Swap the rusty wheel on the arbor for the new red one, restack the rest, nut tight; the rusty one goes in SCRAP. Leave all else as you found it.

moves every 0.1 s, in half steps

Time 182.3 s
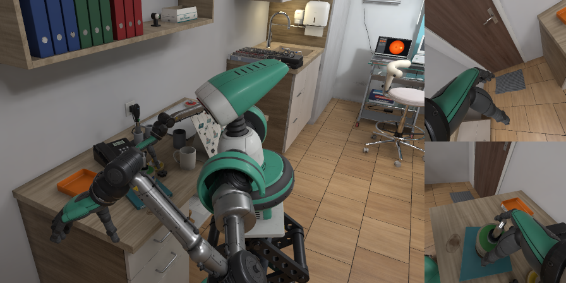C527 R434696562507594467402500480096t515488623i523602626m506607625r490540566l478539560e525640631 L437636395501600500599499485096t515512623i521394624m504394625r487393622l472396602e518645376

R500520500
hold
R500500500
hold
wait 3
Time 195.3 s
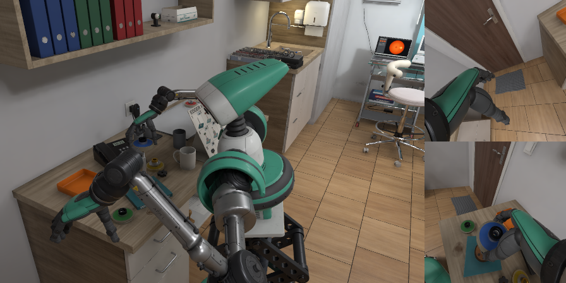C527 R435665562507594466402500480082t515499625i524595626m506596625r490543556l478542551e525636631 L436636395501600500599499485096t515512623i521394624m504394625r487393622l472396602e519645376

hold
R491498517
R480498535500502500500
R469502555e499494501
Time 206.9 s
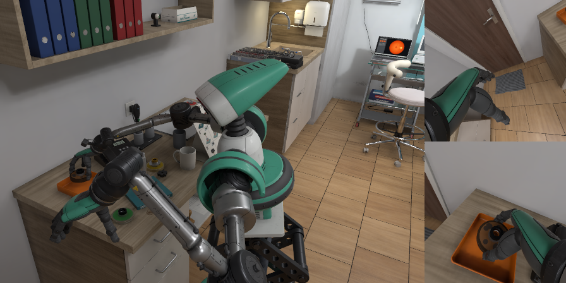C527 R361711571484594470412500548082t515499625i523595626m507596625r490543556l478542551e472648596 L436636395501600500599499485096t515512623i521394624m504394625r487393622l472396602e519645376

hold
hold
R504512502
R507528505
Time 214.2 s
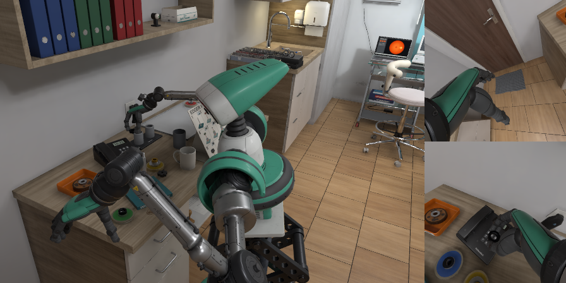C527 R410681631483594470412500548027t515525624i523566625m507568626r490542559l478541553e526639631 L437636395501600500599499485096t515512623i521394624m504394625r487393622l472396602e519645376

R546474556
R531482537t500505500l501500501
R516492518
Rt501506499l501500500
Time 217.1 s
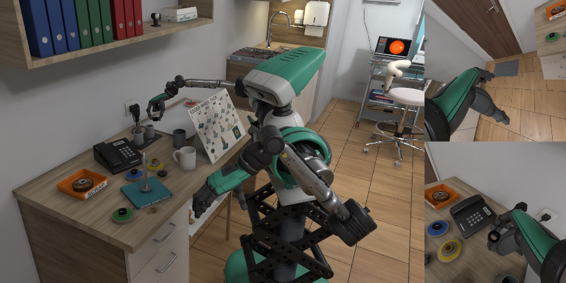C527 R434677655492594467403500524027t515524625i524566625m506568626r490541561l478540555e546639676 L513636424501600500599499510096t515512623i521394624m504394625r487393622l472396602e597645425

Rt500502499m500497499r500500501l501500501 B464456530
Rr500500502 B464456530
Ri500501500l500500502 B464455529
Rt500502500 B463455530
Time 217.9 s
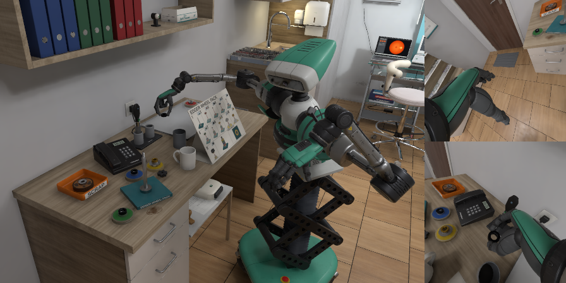C527 R443677669498594466400500506027t515525624i524565625m506568626r490541563l479540557e549639710 L563636456501600500596499528096t515512623i521394624m504394625r487393622l472396602e645645473

Rt500502500i499500500 B465457529
Ri500501500 B466458528
Rr500500501l500500501 B467460527
B468462526
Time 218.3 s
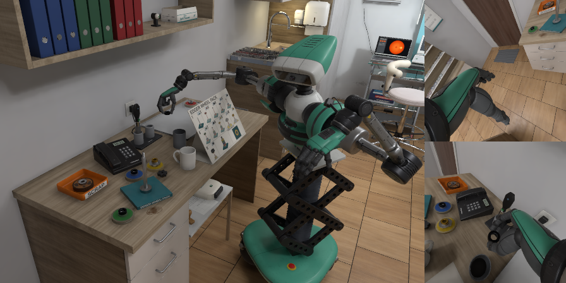C527 R446677677501594465400500498028t515524625i524566625m506567626r491541563l479540557e548639726 L584636474501600500593499536096t515512623i521394624m504394625r487393622l472396602e664645498

Rt500502499m500498499 B469463525
Rr499500501l500500501 B470464524
B472466523
Rt500504500i500499500r500500501 B474468522
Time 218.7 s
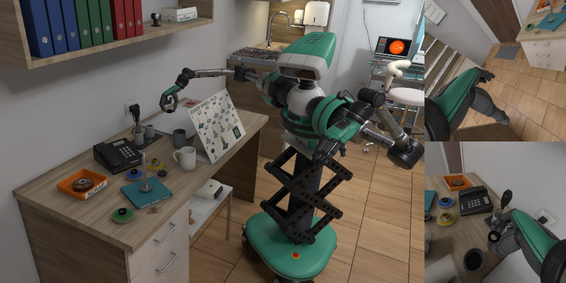C527 R448677683504594466400500490028t515524624i524566625m506567625r490541564l479540558e547639740 L601636491501600500590499543096t515512623i521394624m504394625r487393622l472396602e679645521

Rt500507499i500498499m500496499r500500499l500500499 B475470520
Rt500508499r500500497l500500498 B477472518
Rt500506499l500500498 B479475517
Rt500504499r500501498l501501498 B481477516
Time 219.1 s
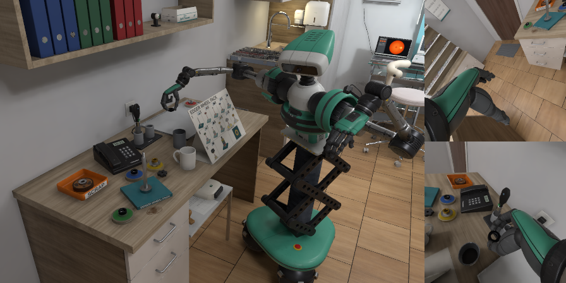C527 R450677688506594466401500484026t515525624i524565625m506568626r490541562l478540556e545639751 L613636506501600500588499548096t515512623i521394624m504394625r487393622l472396602e690645539

Rt500503499 B483480514
Ri500500501 B485482512
Rr500500501l500499501 B487485510
B490488508
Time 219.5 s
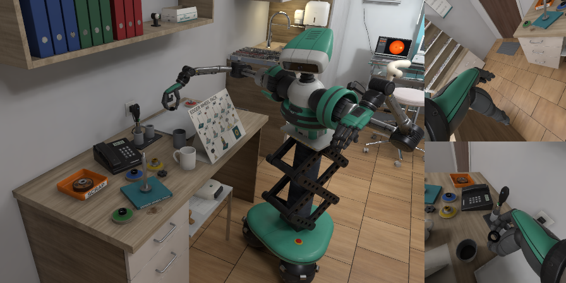C527 R450677691507594466402500481027t515525624i524565625m506567626r490541561l479540555e543639757 L620636515501600500586499551096t515512623i521394624m504394625r487393622l472396602e696645552

B492491506
Rt500503500m500497499 B494493505
Rt500502500 B497496503
Ri500501500r500500501l500500501
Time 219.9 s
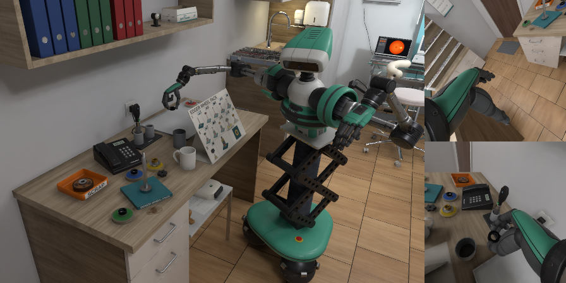C527 R451677692507594466402500479027t515524625i524565626m506567626r490541562l479540556e542639760 L623636519501600500585499553096t515512623i521394624m504394625r487393622l472396602e698645557

hold
Rt500502500r500499502
Rl501500501
Rm500498500
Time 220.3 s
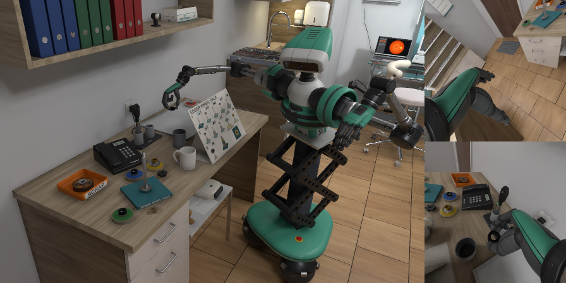C527 R450677692507594466402500479028t515524625i524566626m506567626r490540564l478540557e542639760 L623636519501600501585499553096t515512623i521394624m504394625r487393622l472396602e698645557

Rr500500501
Rl500500501
hold
hold
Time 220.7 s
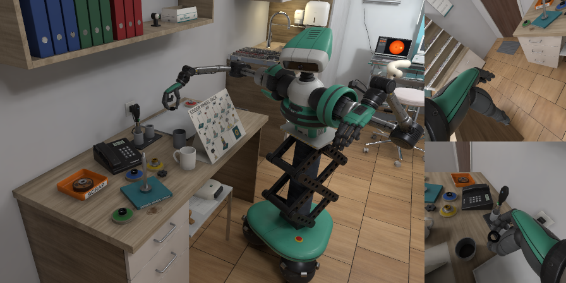C527 R450677692507594466402500479028t515524625i524566626m506568626r490540565l479539558e542639760 L623636519501600501585499553096t515512623i521394624m504394625r487393622l472396602e698645557

hold
R503502519500506500500
R507508537500512500500
R511514563500518500500
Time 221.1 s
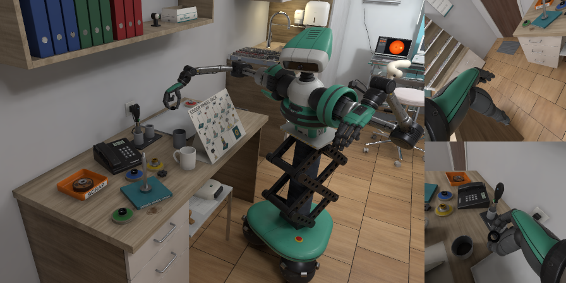C527 R451679697505594466401500485028t515524625i524566626m506568626r490540565l479539559e545639762 L623636519501600501585499553096t515512623i521394624m504394625r487393622l472396602e698645557

R515518584500526500500
R517520598500530500500
R517522601500530500500
R515522603500532500500
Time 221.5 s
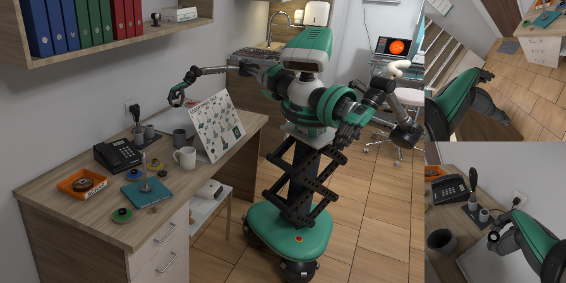C527 R454683719497594466400500508028t515524625i524566626m506568626r490540565l479539559e556640770 L623636519501600501585499553096t515512623i521394624m504394625r487393622l472396602e698645557

R515522603500532497500
R517522601500532497500e550506522
R518522603500532500500e547510519
R517522601500530500500
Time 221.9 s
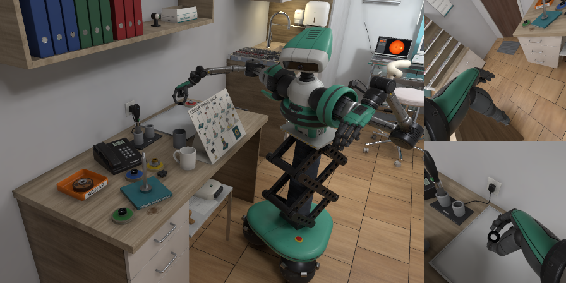C527 R458688742489594467405500532028t515524625i524566626m506568626r490540565l479539559e567642775 L623636519501600501585499553096t515512623i521394624m504394625r487393622l472396602e698645557

R517522601501530499500
R517524604501532499500
R515520603500532500500
R517520601500532500500e524504505
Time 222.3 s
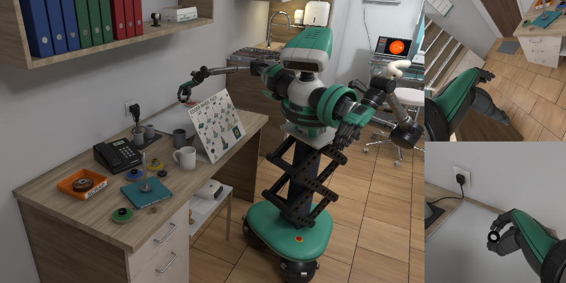C527 R461693764482594470415501553028t515524625i524566626m506568626r490540565l479539559e575641777 L623636519501600501585499553096t515512623i521394624m504394625r487393622l472396602e698645557

R517522601500532500500e520506504
R517522601500532500500e517504504
R517522601501532499500e508500503
R517522601503532500500e504500502
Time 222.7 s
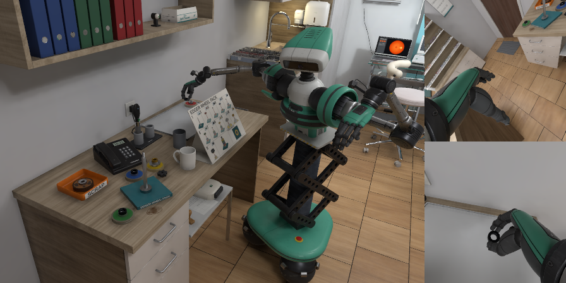C527 R465698787476594476430501572028t515524625i524566626m506568626r490540565l479539559e579642778 L623636519501600501585499553096t515512623i521394624m504394625r487393622l472396602e698645557

R517524601501532501500e500502500
R515524600500532500500e496504498
R513520600500532500500e487500498
R513520597501532499500e485500495
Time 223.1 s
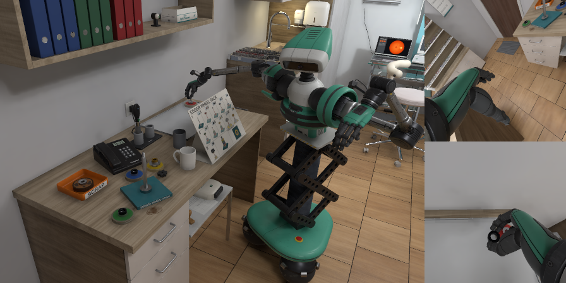C527 R468703809470594482450501586028t515524625i524566626m506568626r490540565l479539559e578642778 L623636519501600501585499553096t515512623i521394624m504394625r487393622l472396602e698645557

R515520590501530499500e479506495
R511516568500522500500
R505508544501514501500
R503504521503508500500
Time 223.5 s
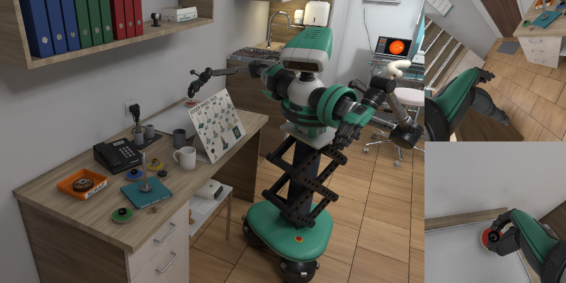C527 R470706823468594487463500593028t515524625i524566626m506568626r490540565l479539559e574643777 L623636519501600501585499553096t515512623i521394624m504394625r487393622l472396602e698645557

R501500507
hold
hold
hold
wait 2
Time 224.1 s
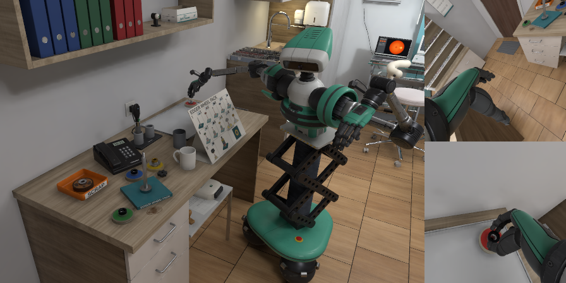C527 R470706823468594488463500593028t515524625i524566626m506568626r490540565l479539559e573643777 L623636519501600501585499553096t515512623i521394624m504394625r487393622l472396602e698645557

R498510507
R497524514
R496538517
R497542514
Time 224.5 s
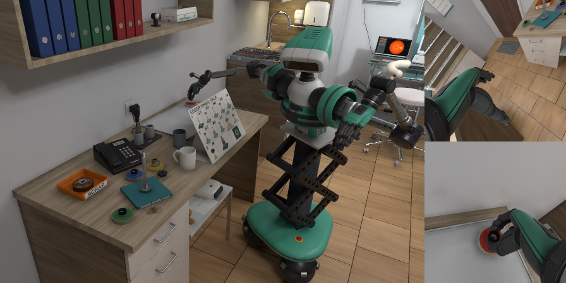C527 R469712826468594488463500593028t515524625i524566626m506568626r490540565l479539559e570644776 L623636519501600501585499553096t515512623i521394624m504394625r487393622l472396602e698645557

R500534508
R500522503
R500512500
hold
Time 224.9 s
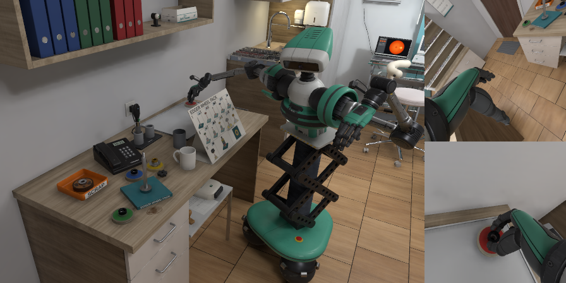C527 R469715827468594488463499593028t515524625i524566626m506567626r490540565l479539559e568644775 L623636519501600501585499553096t515512623i521394624m504394625r487393622l472396602e698645557

hold
hold
Rt500501500m500499500
Rt500501500m500500501
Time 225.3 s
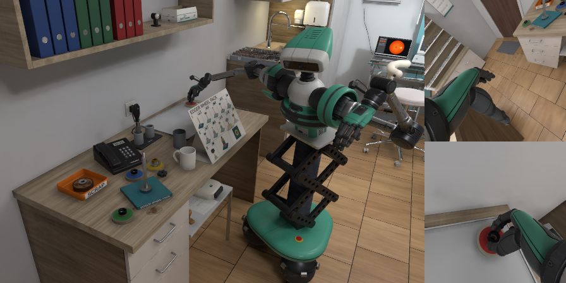C527 R469715827468594488463499593029t515523625i524566626m506567625r490540565l479539559e567644775 L623636519501600501585499553096t515512623i521394624m504394625r487393622l472396602e698645557

Rt500499500i500501500m500501500
Rt500498500i500502500m500502500
Rt500498500i500503500m500503501
Rt500497500i500504500m500504501
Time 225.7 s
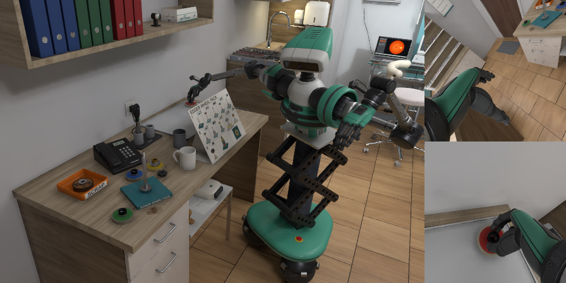C527 R469715827468594488463499593032t515521625i524569626m506568624r490540565l479539559e567644775 L623636519501600501585499553096t515512623i521394624m504394625r487393622l472396602e698645557

Rt500493500i500509500m500511502
Rt500489500i500513500m500519501r500500501l500500501
Rt500486500i500516500m500519500
Rt500484499i500517499m500516499
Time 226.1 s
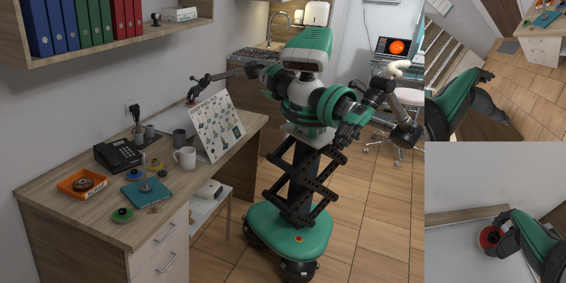C527 R469716826468594488463500593064t515508625i524585626m507588626r490540566l478539559e567644775 L623636519501600501585499553096t515512623i521394624m504394625r487393622l472396602e698645557

Rt500483499i500517499m500514499
Rt500483498i499513500m500515500
Ri499509500m500511500
hold
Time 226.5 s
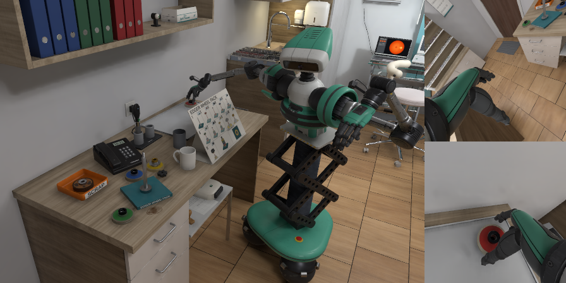C527 R469716826468594488463500593096t515489623i523603625m507605625r490540566l478539559e567644775 L623636519501600501585499553096t515512623i521394624m504394625r487393622l472396602e698645557

Ri500504499
hold
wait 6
R501508501
R501524501
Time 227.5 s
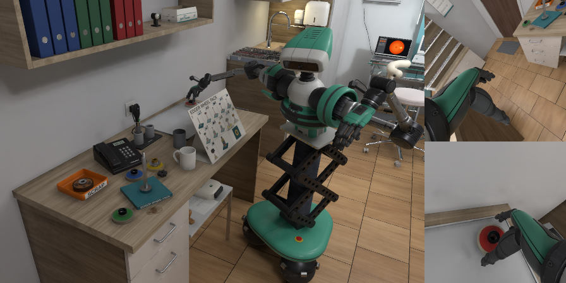C527 R469717827468594488463500593096t515488623i523606624m507606625r490540566l478539559e567644775 L623636519501600501585499553096t515512623i521394624m504394625r487393622l472396602e698645557

R501532501
R501530501
R500518500
R500508500
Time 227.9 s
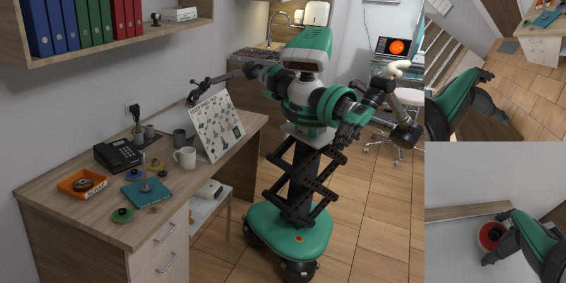C527 R469722827468594488463499593096t515488623i523606624m507606625r490540566l478539559e564645774 L623636519501600501585499553096t515512623i521394624m504394625r487393622l472396602e698645557

hold
R500504500m499501501
hold
hold
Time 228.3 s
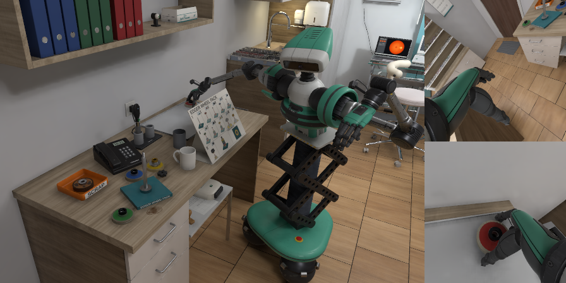C527 R469722827468594489463499593096t515488623i523606624m507605626r490540566l478539559e564645774 L623636519501600501585499553096t515512623i521394624m504394625r487393622l472396602e698645557

hold
R499504499t500509501i500494501m499495500
R499502499i500489501m499489500
Rt500508501i500489501m500489500
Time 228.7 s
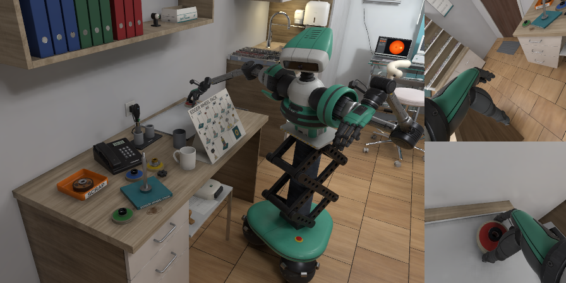C527 R469722827468594489463499593089t515495624i523596626m507602625r490540566l478539559e564645774 L623636519501600501585499553096t515512623i521394624m504394625r487393622l472396602e698645557

R500502497497500500500t500502500i500495499m500495500
Rt500515502i500502501m499496501r500500499l501500499
R500500497t501528501i500495502m499490501r500500497l501500497
Rt502537499i499487503m499483501
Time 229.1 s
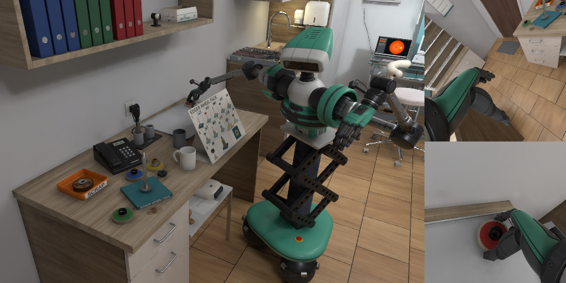C527 R469722827468594488463499593084t514501625i524600626m507600625r490540564l479540557e564645774 L623636519501600501585499553096t515512623i521394624m504394625r487393622l472396602e698645557

Rt502532499i499482503r500500497l500500497
Rt502532498i499480503m499482500r500500497
Ri499480502l500500498
Rt503533497r500500497l501501498
R501500499
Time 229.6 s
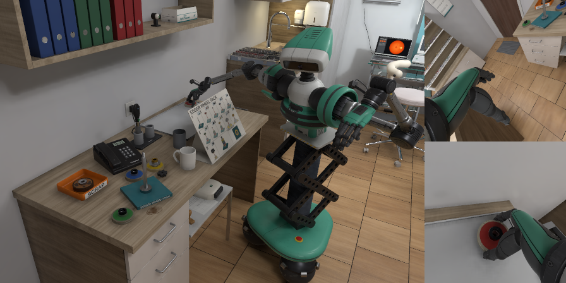C527 R469722827468594488463499593083t515501625i524598626m507599625r490540560l479540554e564645774 L623636519501600501585499553096t515512623i521394624m504394625r487393622l472396602e698645557

R501486499r500501497l500501498e511504503
R502466496e521502511
R502438487e533494513 Le503498500
R507416475i499482502r499501499l500501498e542486516
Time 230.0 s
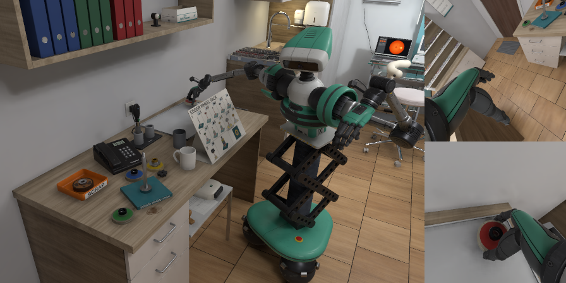C527 R469716826468594488463500593083t515501625i523598626m506599626r490541557l479541552e569645776 L623636519501600500585499553096t515512623i521394624m504394625r487393622l472396602e699644557

R509412454e552484515
R511416435e550486514
R513420426m500484500r500502499e548488511
R515424424e539488507
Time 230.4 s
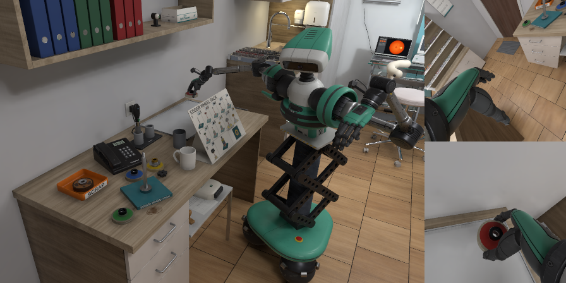C527 R472698813468594488464499593083t515501625i523598626m506599626r490542556l478542551e580642778 L623636519501600501585499553096t515512623i521394624m504394625r487393622l472396602e698645557

R513424423499498499500e531488504
R515424421e524490502
R515424421e518492502
R513426423e511492500
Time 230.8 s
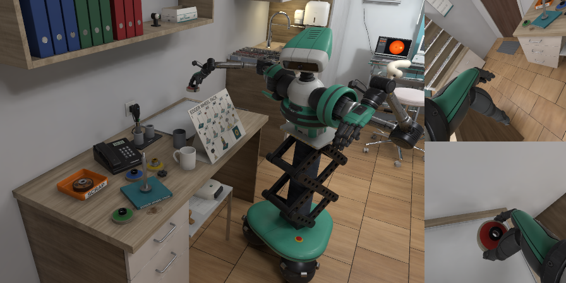C527 R475682797468594488464499593083t515501625i523598626m506599626r490543556l478542551e586639779 L623636519501600501585499553096t515512623i521394624m504394625r487393622l472396602e698645557

R513426423e503492500
R515426421e500496500
R513422423e492496500
R513426423e482496498
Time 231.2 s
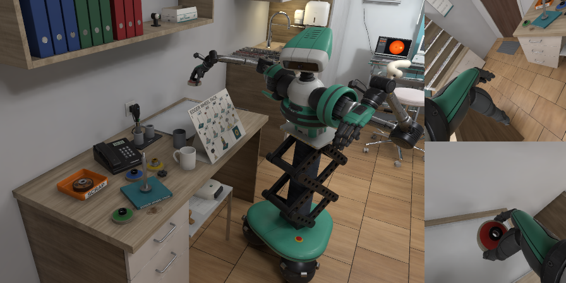C527 R478666780468594488464500593083t515501625i523598626m506599626r490543556l478542551e586638779 L623636519501600501585499553096t515512623i521394624m504394625r487393622l472396602e698645557

R513426423e476496498
R515426421e466494496
R515424421e455494492
R513426423t501533498i499481502
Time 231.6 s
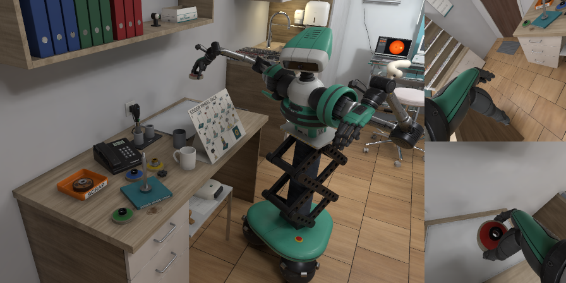C527 R481651764468594488464500593083t515501625i523598626m506599626r490543556l478542551e579637778 L623636519501600501585499553096t515512623i521394624m504394625r487393622l472396602e698645557

R513428426
R512434430
R509448445
R507464464
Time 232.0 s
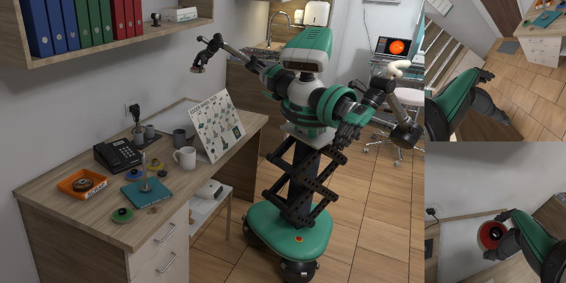C527 R483637750468594488464500593083t514501625i523598626m506599626r490543556l478542551e568636775 L623636519501600501585499553096t515512623i521394624m504394625r487393622l472396602e698645557

R502482482e483492494
R500494494
R501498499501498499500
hold
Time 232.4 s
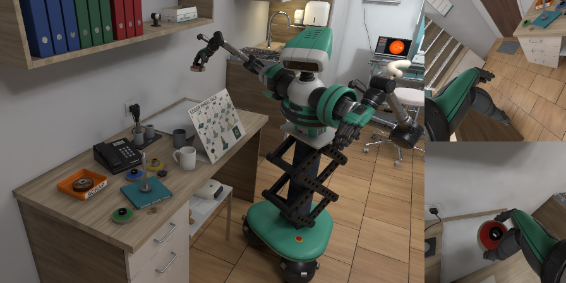C527 R483635747468594488464500593083t514501625i523598626m506599626r490543556l478542551e566634775 L623636519501600501585499553096t515512623i521394624m504394625r487393622l472396602e698645557

R501496499500500500500
hold
R500496500 B502502498
B505506496
